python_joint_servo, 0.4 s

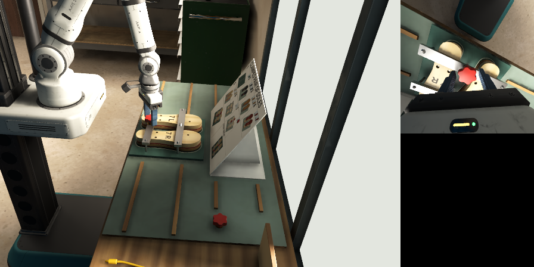R joints -4 26 142 -1 12 152, 379 24 93, 0 0 -100, -54 84 0, 55. Torso joints 536. Base. Camera 578 -1077 811, -1 82 -57, 100 5 6
arm.servo_j([-0.076, 0.447, 2.487, -0.009, 0.211, 2.658])
arm.gripper.move(0.055)
torso.move(0.536)
base.move(0.000, 0.000, 0.000)

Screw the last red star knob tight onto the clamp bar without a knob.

arm.servo_j([-0.042, 0.373, 2.466, -0.009, 0.307, 2.529])
arm.gripper.move(0.064)
